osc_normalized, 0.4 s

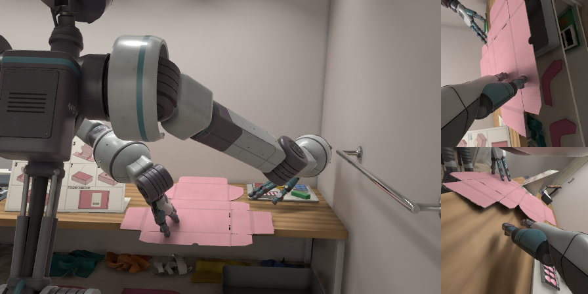R 744 -624 816, 14 -2 -99, 0 100 -2, 59, tips 89 108 107, 47 180 115, 7 194 120. L 432 -117 834, 40 67 -63, -77 61 16, 58, tips 90 -108 107, 46 -180 115, 8 -192 123. Base. Camera -930 -379 1329, 98 1 -17, 2 -100 3

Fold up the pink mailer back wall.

[0.068, 0.326, -0.135, 0.046, 0.046, 0.014, 0.02, 0.000, 0.000, 0.000, 0.000, 0.000, 0.000, 0.000, 0.000, 0.000, 0.056, 0.042, -0.047, -0.040, -0.149, -0.156, 0.02, -0.008, -0.003, -0.001, 0.000, 0.000, 0.000, 0.000, 0.000, 0.000, 0.000, 0.000, 0.000]
